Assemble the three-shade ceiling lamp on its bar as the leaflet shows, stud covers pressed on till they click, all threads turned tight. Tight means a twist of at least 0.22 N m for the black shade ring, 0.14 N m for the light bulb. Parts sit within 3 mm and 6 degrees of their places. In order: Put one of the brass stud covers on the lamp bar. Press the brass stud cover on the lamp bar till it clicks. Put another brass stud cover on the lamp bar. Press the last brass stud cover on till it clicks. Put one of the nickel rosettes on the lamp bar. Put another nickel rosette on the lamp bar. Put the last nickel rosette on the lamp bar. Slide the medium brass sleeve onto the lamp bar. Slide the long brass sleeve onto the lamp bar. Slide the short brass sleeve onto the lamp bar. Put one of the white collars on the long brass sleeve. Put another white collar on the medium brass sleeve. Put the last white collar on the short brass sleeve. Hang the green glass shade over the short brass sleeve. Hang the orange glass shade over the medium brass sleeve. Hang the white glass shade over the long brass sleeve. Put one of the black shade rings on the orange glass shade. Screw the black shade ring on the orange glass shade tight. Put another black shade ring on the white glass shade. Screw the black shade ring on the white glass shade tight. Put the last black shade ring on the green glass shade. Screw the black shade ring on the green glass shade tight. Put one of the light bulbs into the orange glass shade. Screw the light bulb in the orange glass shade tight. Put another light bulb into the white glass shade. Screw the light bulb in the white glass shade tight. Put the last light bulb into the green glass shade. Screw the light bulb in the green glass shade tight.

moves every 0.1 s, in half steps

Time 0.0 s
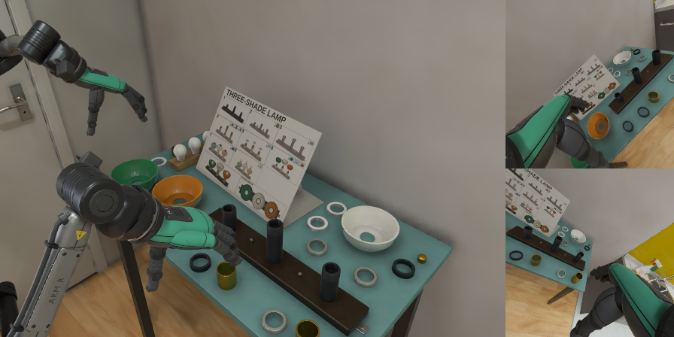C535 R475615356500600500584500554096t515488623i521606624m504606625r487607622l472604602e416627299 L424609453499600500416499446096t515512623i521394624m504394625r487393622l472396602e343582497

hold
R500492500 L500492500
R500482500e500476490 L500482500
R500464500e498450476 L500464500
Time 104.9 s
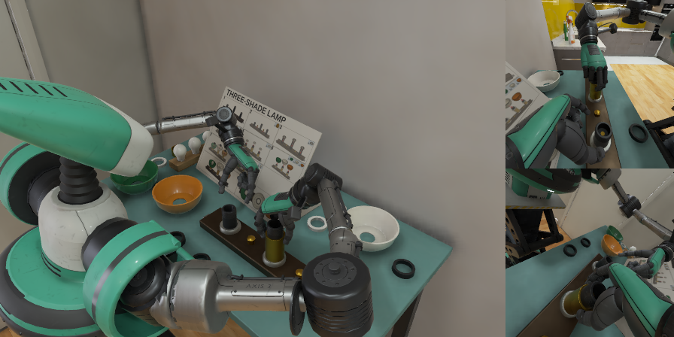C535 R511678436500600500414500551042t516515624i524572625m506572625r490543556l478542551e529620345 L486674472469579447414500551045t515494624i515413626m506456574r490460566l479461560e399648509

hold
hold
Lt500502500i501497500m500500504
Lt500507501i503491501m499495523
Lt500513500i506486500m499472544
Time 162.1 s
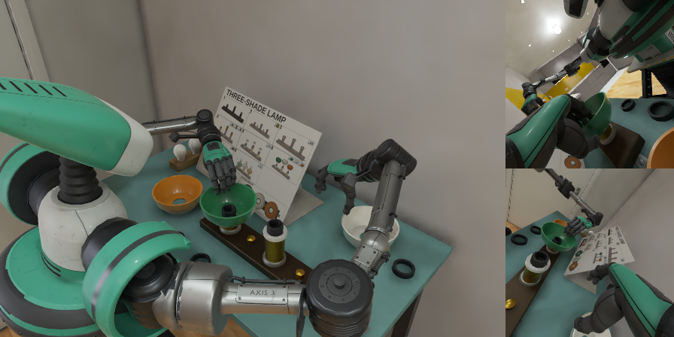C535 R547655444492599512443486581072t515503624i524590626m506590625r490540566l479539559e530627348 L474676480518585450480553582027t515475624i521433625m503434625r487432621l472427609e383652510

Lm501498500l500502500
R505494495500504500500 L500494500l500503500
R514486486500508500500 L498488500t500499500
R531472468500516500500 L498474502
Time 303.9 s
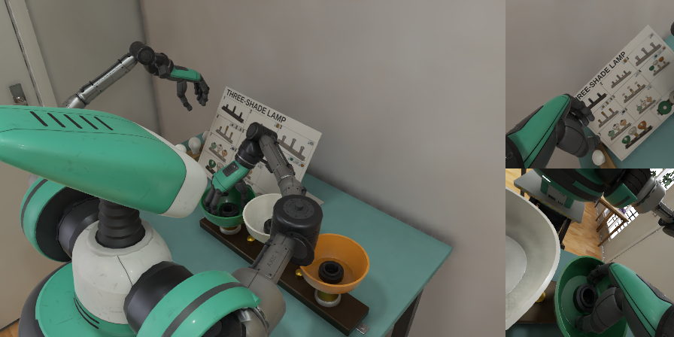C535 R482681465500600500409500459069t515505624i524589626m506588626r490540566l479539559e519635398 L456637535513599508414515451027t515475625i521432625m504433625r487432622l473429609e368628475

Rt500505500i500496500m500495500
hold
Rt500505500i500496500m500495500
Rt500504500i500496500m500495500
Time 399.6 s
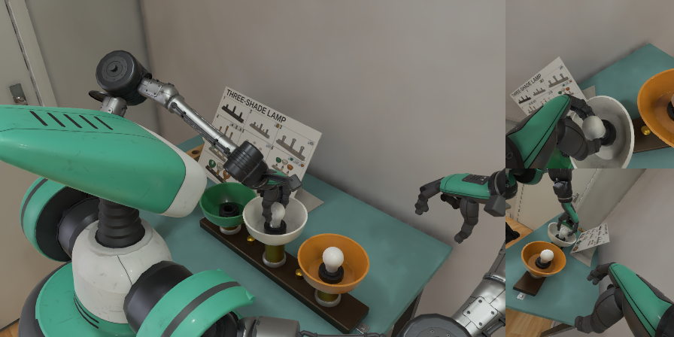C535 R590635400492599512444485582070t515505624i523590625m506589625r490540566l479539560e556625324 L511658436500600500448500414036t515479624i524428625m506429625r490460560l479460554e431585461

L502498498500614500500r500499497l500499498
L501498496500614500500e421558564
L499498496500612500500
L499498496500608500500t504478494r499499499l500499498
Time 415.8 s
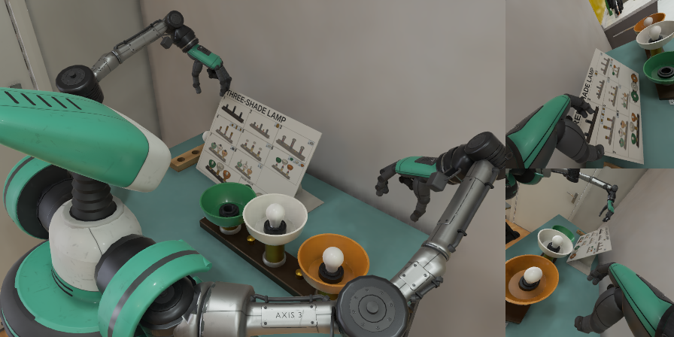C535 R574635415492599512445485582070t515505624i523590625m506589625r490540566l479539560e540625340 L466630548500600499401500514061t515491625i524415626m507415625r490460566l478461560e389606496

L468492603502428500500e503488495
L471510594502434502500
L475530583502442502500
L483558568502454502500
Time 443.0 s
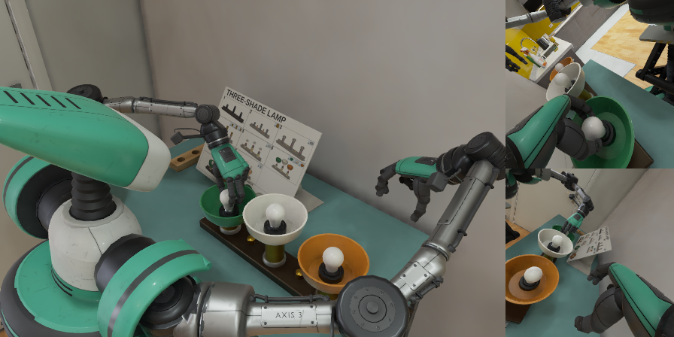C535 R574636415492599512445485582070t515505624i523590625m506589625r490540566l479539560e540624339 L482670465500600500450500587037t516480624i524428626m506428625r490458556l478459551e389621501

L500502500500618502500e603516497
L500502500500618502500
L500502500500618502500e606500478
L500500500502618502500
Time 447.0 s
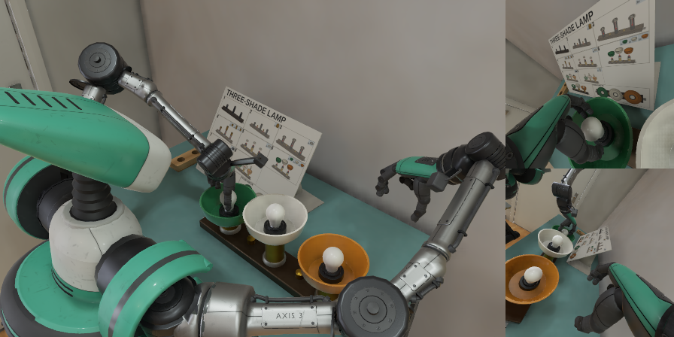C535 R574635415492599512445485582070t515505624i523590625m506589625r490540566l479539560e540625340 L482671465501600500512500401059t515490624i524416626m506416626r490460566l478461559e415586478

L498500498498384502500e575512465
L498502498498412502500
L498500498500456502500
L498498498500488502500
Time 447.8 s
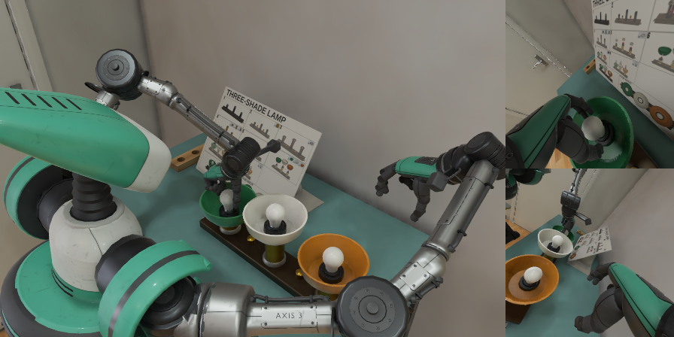C535 R574636415492599512445485582070t515505624i523590625m506589625r490540566l479539560e540625340 L482671465500600500558500418054t515488624i523418626m506419626r490460566l478461559e426588473

Lt500495500i500505500m500505500
L500500500t500496500i500505500m500506500
Lt500496500i500505500m500506500
Lt500496500i500505500m500506500
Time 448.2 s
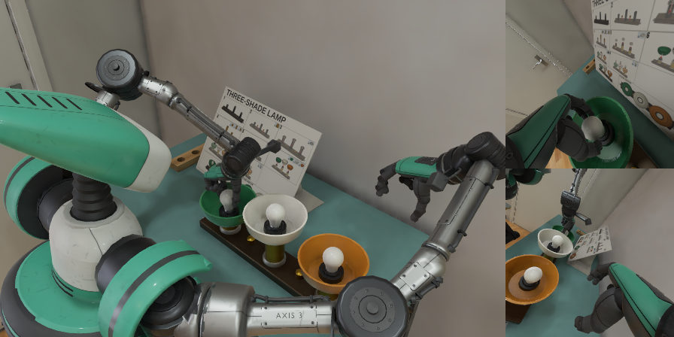C535 R574636415492599512445485582070t515505624i523590625m506589625r490540566l479539560e540625340 L482671465500600500558500418043t515483624i523424626m506425626r490460566l478461559e426588473

Lt500496500i500506500m500501500
Lt500496500i500503500
Lt500499500m500502499
Lt501491499i500505499m500507498r500500499l501500499
Lt501482496i499510498m500511497r500500497l501500497
Lt502477494i499512497m500513496
L500498500500528500500r500500497l501500497
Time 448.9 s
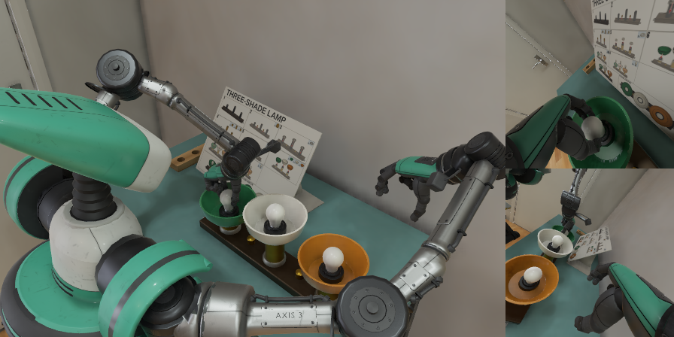C535 R574636415492599512445485582070t515505624i523590625m506589625r490540566l479539560e540625340 L482671465500600500558500418037t515479624i524427625m506427625r490460564l479461557e426588473

L500498500500572500500t502478494i498513497m499514496r500500497l501500498
L500498500500604500500l500500498e438484527
L500498500500614500500r500500497l500500498
L500498500500616500500m500513496l500500498e410500541
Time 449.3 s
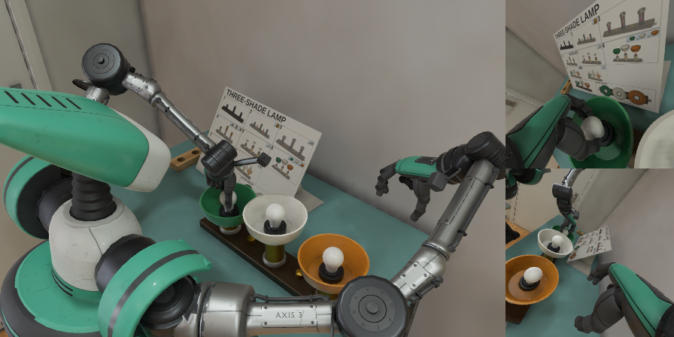C535 R574635415492599512445485582070t515505624i523590625m506589625r490540566l479539560e540625340 L482671465500600500500500400037t516479624i523428625m505428625r490460561l479461554e415586478

L502498498500616500500t501477494r500500497l500499498
L502498498500616500500e391530551
L500498498500614500500
L500498498500612500500r499499499l500499499e395554542
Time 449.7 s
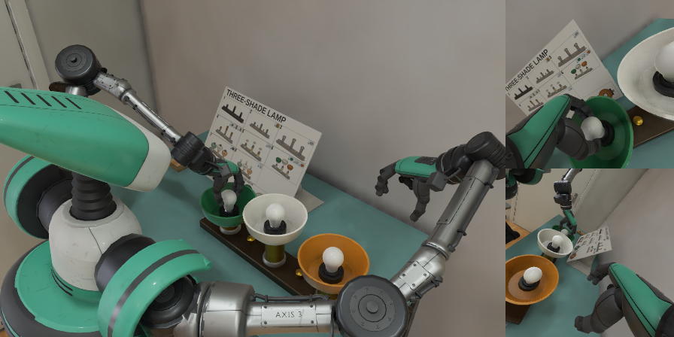C535 R574636415491599512445485582070t515505624i523590625m506589625r490540566l479539560e540625340 L482671465499600500427499432037t515480624i523428625m505428625r491460558l479460552e394592488

L500498498500606500500
L500498498500600500500
L500498498500596500500r500499499l500499499
L500498498500592500500e474574529
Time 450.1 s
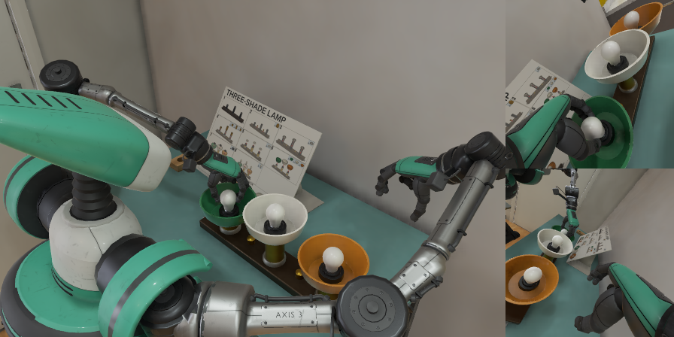C535 R574636415492599512445485582070t515505624i523590625m506589625r490540566l479539560e540625340 L482671465499600500401499488037t515480624i523428625m505428625r490459557l478459552e380603494

L500498498500592500500e491594534
L500500498500596500500r500498499
L500500498500600500500
L500500498500608502500
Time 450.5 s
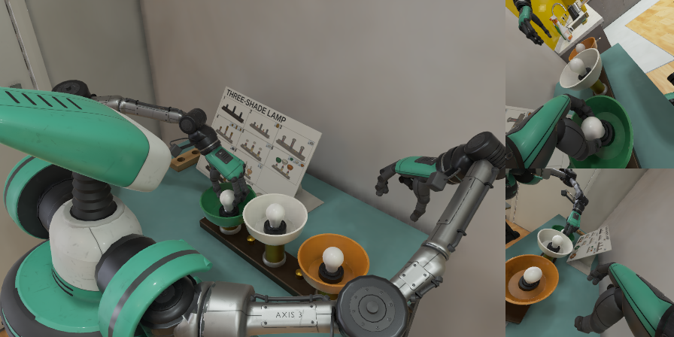C535 R574636415492599512445486582070t515505624i523590625m506589625r490540566l479539560e540625340 L482671465500600501419499558037t515480624i523428625m506429625r490457556l478458551e382618500

L500500498500614502500
L500500498500618500500
L500498498500618500500e603516495
L500498498500618502500
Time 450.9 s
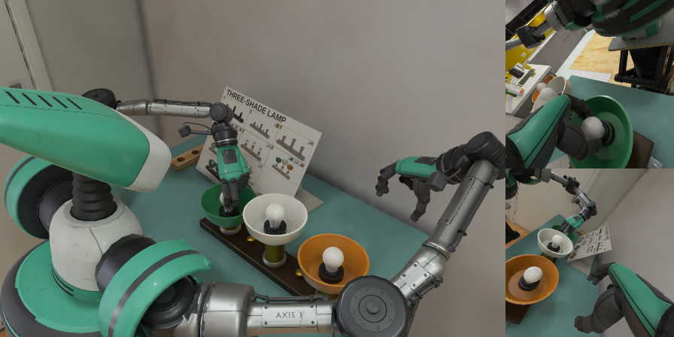C535 R574636415492599512445486582070t515505624i523590625m506589625r490540566l479539560e540625340 L482671465501600500485500599037t515480624i523428625m506429625r490457556l478458551e400624500

L500498498502616502500e606496476
L500498498502616502500
L498498498502618502500t499476494m500511497e589490465
L500498498502618502500e579474461
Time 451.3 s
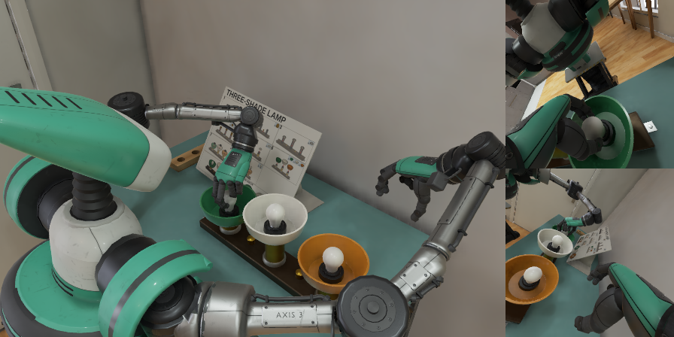C535 R574635415492599512445485582070t515505624i523590625m506589625r490540566l479539560e540625340 L482672464501600499553500585036t519480624i523428625m505430625r490457556l478458551e419624495

L500498500504600501500t495476494i500511498m501509497e557452462
L498496500504560501500t492477494i500512498
L496496503t489477493i500513497e512478488
hold
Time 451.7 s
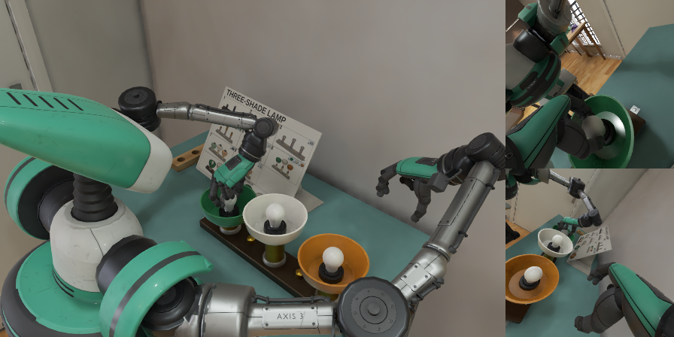C535 R574636415491599512445485582070t515505624i523590625m506589625r490540566l479539560e540625340 L482672464500600499590500543035t522479624i523428626m505431625r490457556l478458551e426618490

Lt488477493
hold
Lt494486497i500507498m501505498
Lt499498500i500501500m500501500
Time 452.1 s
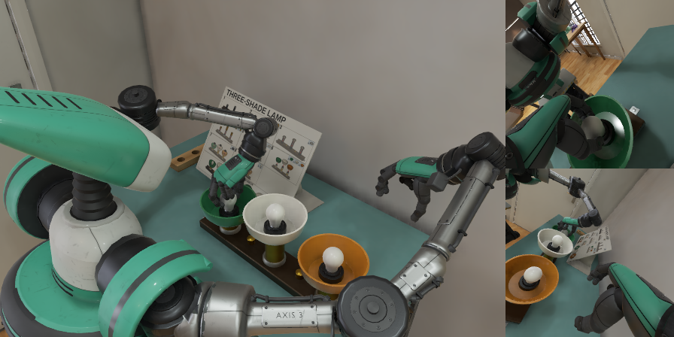C535 R574636415491599512445485582070t515505624i523590625m506589625r490540566l479539560e540625340 L482672464500600500590500544036t521479624i524428625m505430625r490457556l478458551e427618490

L498492500t501501500i500499500m500499500e501486496
Lt500502500i500499500m500499500e497478494
L500494500t500501500i500498500m500499500
L500496498t500502500i500498500m500499500
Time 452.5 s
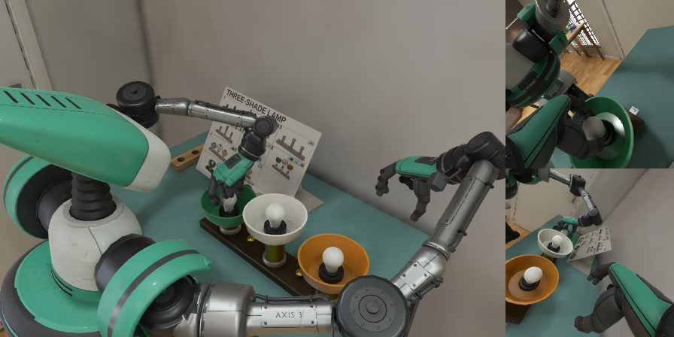C535 R574635415492599512445485582070t515505624i523590625m506589625r490540566l479539560e540624340 L482671464500600500590500543042t521482625i524425626m505427626r490457556l478458551e426615489

Lt498506500i499493500m500492499r500502502l500501502
Lt496510500i500490500m501486499r500501504l500501503
Lt495507500i500492500m501489500r500502507l501502506
Lm501495500l500501504
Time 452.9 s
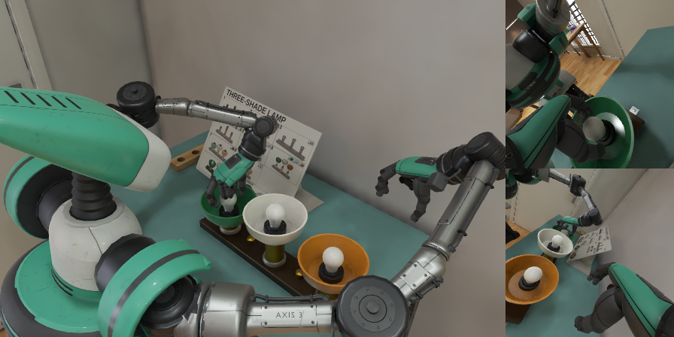C535 R574636415491599512445485582070t515505624i523590625m506589625r490540566l479539560e540625340 L482671464500600500590500543061t517491625i524416626m506415625r490459561l478460555e427615489

Lr500500504
R503498495500504500500 L500498500t499501500i500499500r500500502l500500502
R510496488500512500500 L500492500500496500500t499501500r500500502
R524494472500524500500 L500480500500490500500
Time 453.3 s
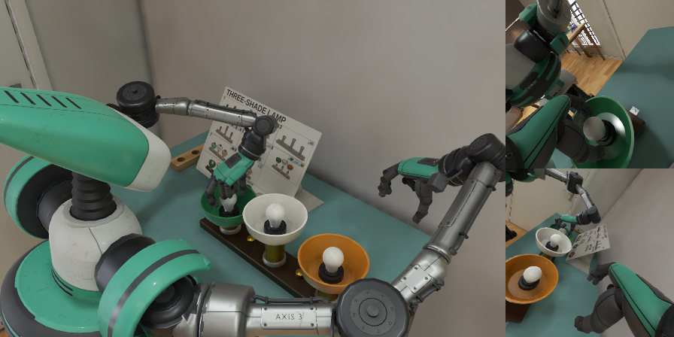C535 R575635414492599512449486585070t515505624i523590625m506589625r490540566l479539560e539625338 L482670464500600500590500544062t516492625i524415626m506415625r490459565l478460558e427615489

R541492453500542500500 L498464500500482500500r500501501l501500501e488482502
R553494439500556500500 L497450505500472500500r500501501e480474501
R556498432502562498500 L496440513500460500500l500500501
R551504439502556498500 L496440527498452500500l500501501
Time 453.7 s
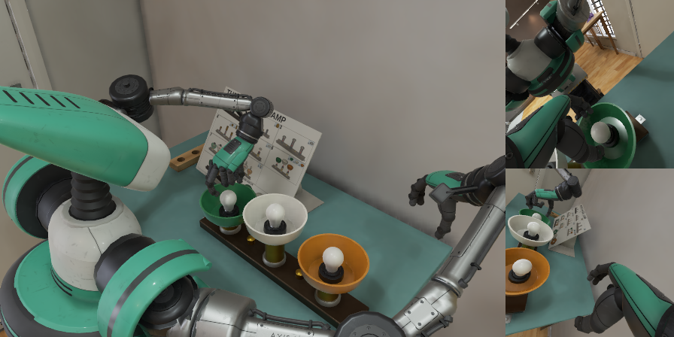C535 R586635401498599515485485598070t515505624i523590625m506589625r490540566l479539560e537626326 L482660466500600500578500563062t515492625i524415626m506415625r490460566l478460559e423611490

R539506455500542500500 L493448542496444503500
R524506474500526500500 L491458556494438503500e456490515
R511502490500512498500 L490466564494432503500e450492516
L489468567496428501500e448496519
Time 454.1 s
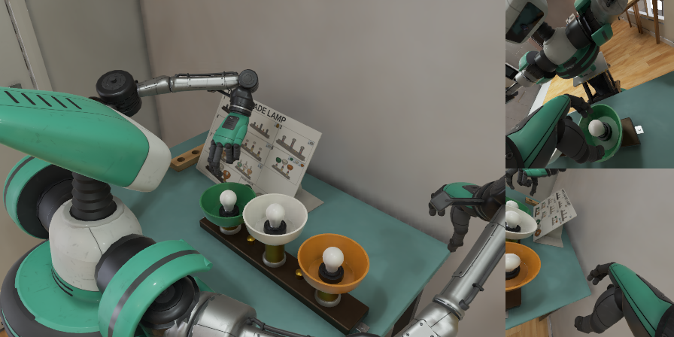C535 R590636397500599515501485599070t515505624i523590625m506589625r490540566l479539560e534627320 L480651477499600496542504590062t515492625i524415626m506415625r490460566l479461559e415609493

L489468567494428501500e444500517
R500498500500500500500 L487468567494428501500e442500516
L487470567494426501500e439502514
L487472567496426499500
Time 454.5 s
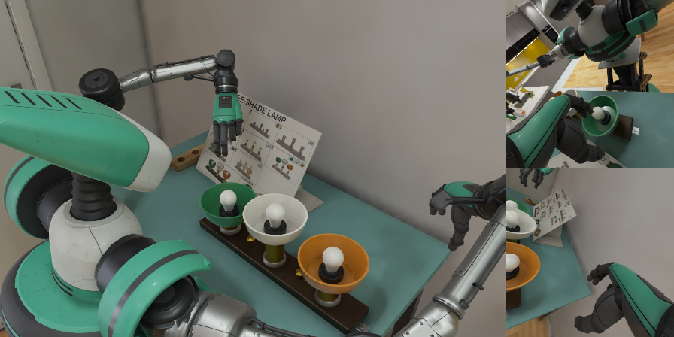C535 R591636396500599515501485599070t515505624i523590625m506589625r490540566l479539560e534627320 L478645491501600492492508599062t515492625i524415626m506415625r490460566l479461559e403609496

L489472567496428499500
L489470567495428497500e441522514
L487472567495428497500
L486476565495430497500
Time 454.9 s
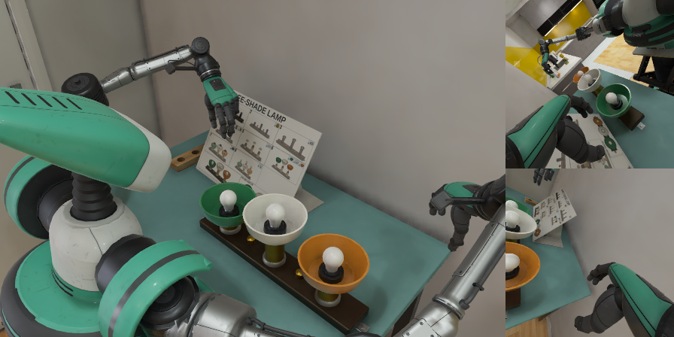C535 R591636397500599515501485599070t515505624i523590625m506589625r490540566l479539560e534628320 L476640505506599490444511582062t515492625i524415626m506415625r490460566l479461559e390612498

L489478557497438496500
L491482544497448496500
L493488532499464496500
L497494519500478498500
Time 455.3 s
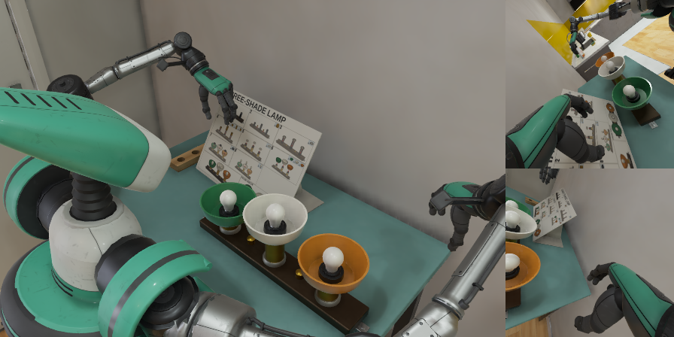C535 R590636397500599515501485599070t515505624i523590625m506589625r490540566l479539560e534628320 L475637513512599492421514560062t515492625i524415626m506415625r490460566l479461559e381613498

L499498508500490498500
hold
L500498500500500500500
hold
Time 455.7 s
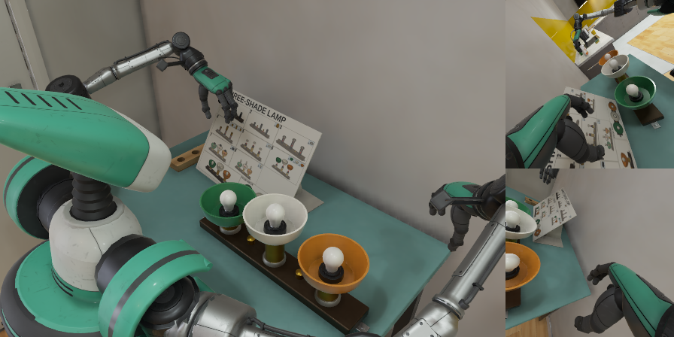C535 R591636397500599515501485599070t515505624i523590625m506589625r490540566l479539560e534628320 L475636514512599492420515557062t515492625i524415626m506415625r490460566l479461559e380614498

hold
hold
hold
hold
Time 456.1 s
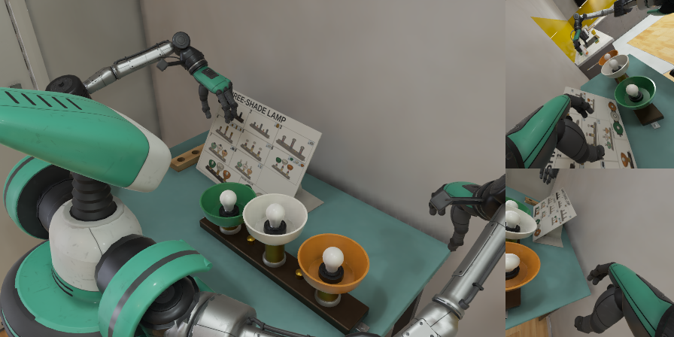C535 R591636397500599515501485599070t515505624i523590625m506589625r490540566l479539560e534628320 L475636514512599492420515558062t515492625i524415626m506415625r490460566l479461559e380614498

hold
hold
hold
hold
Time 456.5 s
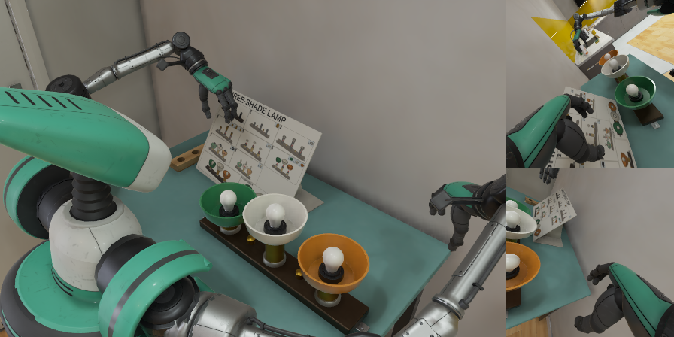C535 R591636397500599515501485599070t515505624i523590625m506589625r490540566l479539560e534628320 L475636514512599492420515558062t515492625i524415626m506415625r490460566l479461559e380613498

done
